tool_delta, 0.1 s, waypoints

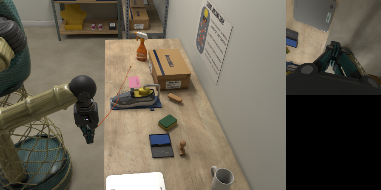R -176 735 646, -1 100 1, -98 0 -19, 0. Base. Camera 1032, 2 63 77, 100 -4 0

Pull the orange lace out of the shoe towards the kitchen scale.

R499494513500500500500 B499500500
